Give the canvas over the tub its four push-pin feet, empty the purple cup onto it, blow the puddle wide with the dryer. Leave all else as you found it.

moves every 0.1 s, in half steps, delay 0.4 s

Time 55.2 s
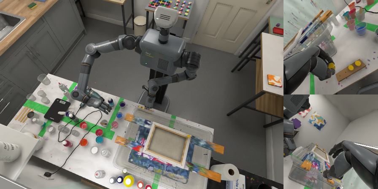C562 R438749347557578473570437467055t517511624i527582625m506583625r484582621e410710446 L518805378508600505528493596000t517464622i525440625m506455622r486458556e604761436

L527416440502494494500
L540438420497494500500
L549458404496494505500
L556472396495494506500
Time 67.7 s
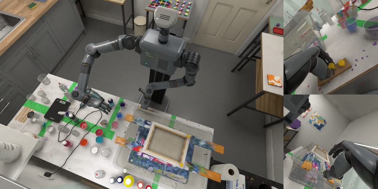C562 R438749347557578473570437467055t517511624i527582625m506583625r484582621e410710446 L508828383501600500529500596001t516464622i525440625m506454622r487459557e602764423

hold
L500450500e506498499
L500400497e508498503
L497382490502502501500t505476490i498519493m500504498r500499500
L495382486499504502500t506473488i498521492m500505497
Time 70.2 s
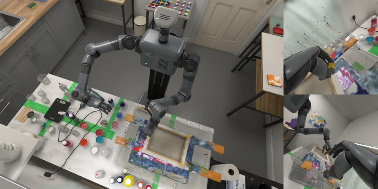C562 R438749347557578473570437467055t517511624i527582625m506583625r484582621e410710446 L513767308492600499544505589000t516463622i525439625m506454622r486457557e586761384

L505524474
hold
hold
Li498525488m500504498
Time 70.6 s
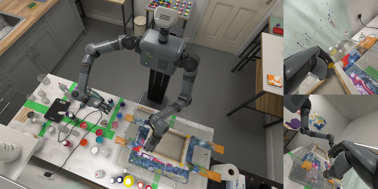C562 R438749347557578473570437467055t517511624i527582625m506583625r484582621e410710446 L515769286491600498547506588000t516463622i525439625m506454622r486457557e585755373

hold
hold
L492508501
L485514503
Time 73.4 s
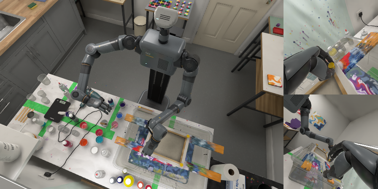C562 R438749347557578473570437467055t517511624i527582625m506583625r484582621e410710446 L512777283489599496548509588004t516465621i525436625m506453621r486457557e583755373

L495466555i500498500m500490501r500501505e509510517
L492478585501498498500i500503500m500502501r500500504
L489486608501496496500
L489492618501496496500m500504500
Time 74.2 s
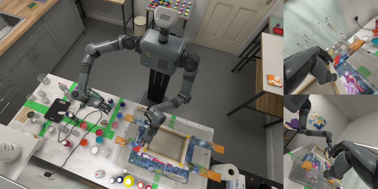C562 R438749347557578473570437467055t517511624i527582625m506583625r484582621e410710446 L510767304491599495545508589039t517481623i526426625m506425625r487460566e585759380

L488502620504496495500e521506532
L489508618502496497500e519506530
L489514618502496497500e512506537
L489520615504496495500e508506545
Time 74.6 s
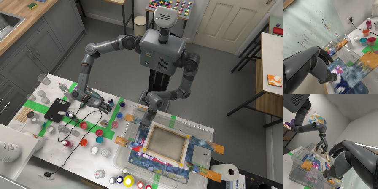C562 R438749347557578473570437467055t517511624i527582625m506583625r484582621e410710446 L508766330493600496542507591039t517481624i526426625m506426624r487460566e587764394

L488530613504494495500e508504549
L489546603502494497500e512504553
L488562587502496497500e516502558
L488584561502496497500
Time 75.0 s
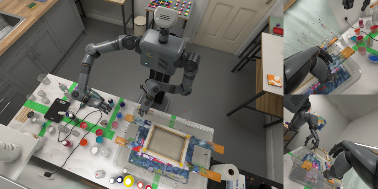C562 R438749347557578473570437467055t517511624i527582625m506583625r484582621e410710446 L505768359496600497538504592038t517481624i526426625m506426624r487460566e592766404

L488602541502496497500
L490612533
L489614527501498498500
L491616521501496498500e503500502
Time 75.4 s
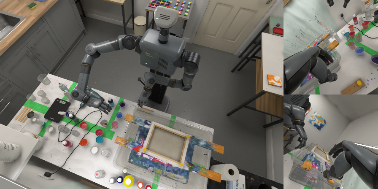C562 R438749347557578473570437467055t517511624i527582625m506583625r484582621e410710446 L503779377498600498535502594038t517481624i526426625m506426624r487460566e594766413

L489612517e498502496
L491600508503498500500e494500495
L495582504e491500495
L499546502
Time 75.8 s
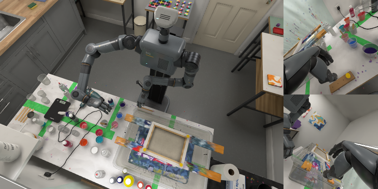C562 R438749347557578473570437467055t517511624i527582625m506583625r484582621e410710446 L501803384500600499533501595038t517481624i526426625m506426624r487460566e598766418

hold
L500500500
hold
hold
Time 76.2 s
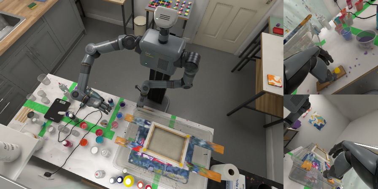C562 R437749347557578473570437467055t517511624i527582625m506583625r484582621e410710446 L499823386501600500531500595038t517481624i526426625m506426624r487460566e596766417

hold
L501518498
L501536496500502500500
L500536497
L500526497
L500514500
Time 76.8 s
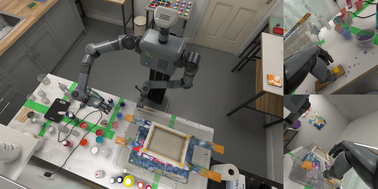C562 R438749347557578473570437467055t517511624i527582625m506583625r484582621e410710446 L499824386500600500531500595038t517481624i526426625m506426624r487460566e596766417

hold
hold
hold
Lt500496500i500503500m500502500
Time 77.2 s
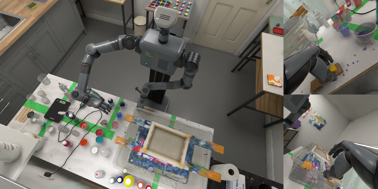C562 R438749347557578473570437467055t517511624i527582625m506583625r484582621e410710446 L499831385500600500532500595038t517481624i526426625m506426624r487460566e595766416

Lt500494500i500505500m500504500
Li500505500m500504500
Lt500494500i500505500m500504501
Lt500495500i500505500m500504500
Lt500495500i500505500m500505500
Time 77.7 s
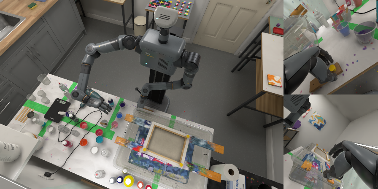C562 R438749347557578473570437467055t517511624i527582625m506583625r484582621e410710446 L499831386500600500532500595037t517480624i526427625m506426624r487460566e595766416

Lt500495500i499505500m500506500
Lt500495500i499505500m500505500
Lt500497500i500501500m500505500
Lt500500499m500505500
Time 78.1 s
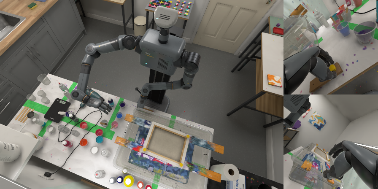C562 R438749347557578473570437467055t517511624i527582625m506583625r484582621e410710446 L499831386500600500532500595023t517472624i525434625m506432625r487460566e595766416

Lm500505500
Lm500505500
Lt500501500m500506500
Lm500505500
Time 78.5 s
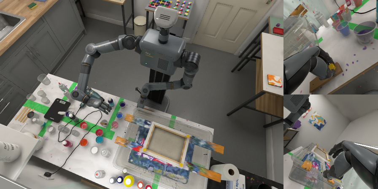C562 R438749347557578473570437467055t517511624i527582625m506583625r484582621e410710446 L499831386500600500532500595014t517468624i525438625m506438625r487460566e595766416

Li500501500
Lt501487497i499508498m500505497r500500499
Lt500498500i500503500m500502500r500500501
Lt500499500i500503500
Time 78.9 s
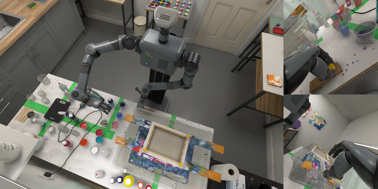C562 R438749347557578473570437467055t517511624i527582625m506583625r484582621e410710446 L499831386500600500532500595013t517469623i525437625m506444625r487460566e595766416

Lt502490497i499507498m500505498r500500499
Lt503476491i499513495m500511494r500500497
Lt504471488i499515494m500512492
Lt504476490i499514494m500507495r500500497
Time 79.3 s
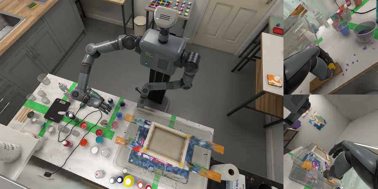C562 R438749347557578473570437467055t517511624i527582625m506583625r484582621e410710446 L499831386500600500532500595006t516466623i525439625m506449624r487460566e595766416

Lt504479492i499516494m500504498r500500497
Lt504480492m500503499r500500497
Li499517494r500500497
hold
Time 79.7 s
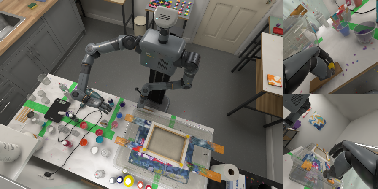C562 R438749347557578473570437467055t517511624i527582625m506583625r484582621e410710446 L499831386500600500532500595000t516463622i525439625m506454621r487460564e595766416

L500492500m500504498r500500497
L500480500
L500472500
L502472501t505480492r500499499
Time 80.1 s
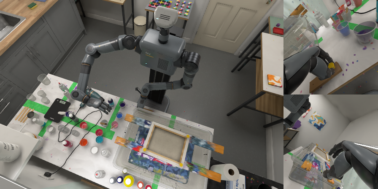C562 R438749347557578473570437467055t517511624i527582625m506583625r484582621e410710446 L499831386500600500532500595000t516463622i525438625m506454622r487460561e595766416

L500482500
hold
Lm500503499r500499499
hold
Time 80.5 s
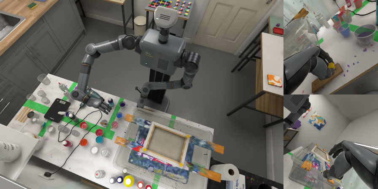C562 R438749347557578473570437467055t517511624i527582625m506583625r484582621e410710446 L499828385500600500532500595000t516463622i525439625m506454622r487460558e596766417

hold
L511452496503500500500e512498497
L519406489507500498500e518498499
L526392482511502496500t505476490i498519493m500505498r500499500e517498501
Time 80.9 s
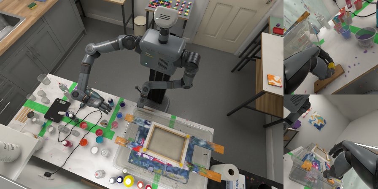C562 R438749347557578473570437467055t517511624i527582625m506583625r484582621e410710446 L499826385500600500532500595001t516463622i525438625m506454622r487458557e596766417

L528392477512504497500t505473488i498521492m500506497e510498497
L531392471512504497500t506470485i498523490m500507495e503498492
L531394466512504497500e494500488
L530396465511504499500t506471486m500507496e485504483
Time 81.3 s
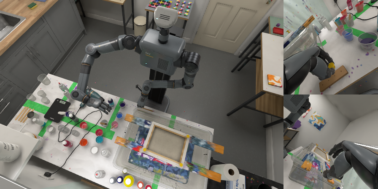C562 R438749347557578473570437467055t517511624i527582625m506583625r484582621e410710446 L501813384501600504532496595000t516463622i525438625m506454622r487458557e599766417

L531398463511506499500m500506497
L535410451508506499500
L538426435504506501500
L541446418499506504500
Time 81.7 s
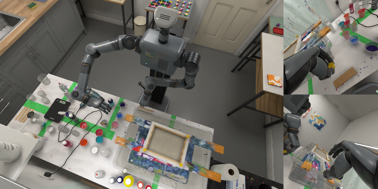C562 R438749347557578473570437467055t517511624i527582625m506583625r484582621e410710446 L507792378502599512535488593000t516462622i525438625m506455622r486457557e600765416

L544462408495506506500
L548476403490508510500
L548488403485512513500
L548500406481514515500
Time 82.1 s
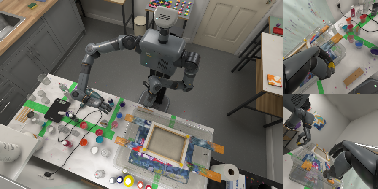C562 R438749347557578473570437467055t517511624i527582625m506583625r484582621e410710446 L516771366502598518539483590000t516462622i525439625m506454622r486457557e595766409

L543510412479514517500
L534522433483512515500
L523530457488508509500
L510522480494502505500
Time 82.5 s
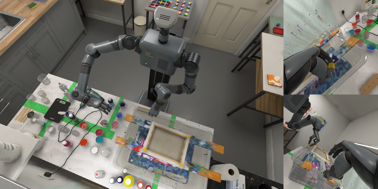C562 R438749347557578473570437467055t517511624i527582625m506583625r484582621e410710446 L526767344495599510547494588000t516462622i525438625m506454622r486457557e603764405

L502508494
Lt507471486i498524490m500505498
hold
hold
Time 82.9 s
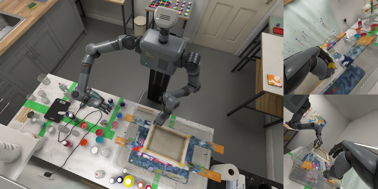C562 R438749347557578473570437467055t517511624i527582625m506583625r484582621e410710446 L532771331487599500554507584000t516462622i525438625m506454622r486457557e610762408

L493510502
L486518505
L485516506
L489512504
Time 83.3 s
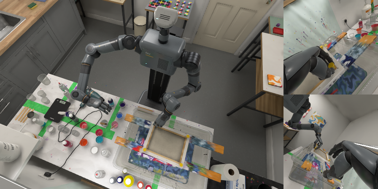C562 R438749347557578473570437467055t517511624i527582625m506583625r484582621e410710446 L532772330486599499554508584000t516462622i525438625m506454623r486457557e610762409

L496510499
L498510496
L498508496500502500500
L498508499
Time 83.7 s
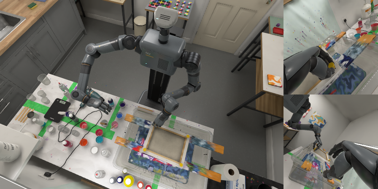C562 R438749347557578473570437467055t517511624i527582625m506583625r484582621e410710446 L530775331486599500554508584000t516462622i525438625m506454623r486457557e609763410

L498512499
L498518499
L500524497
L498528496
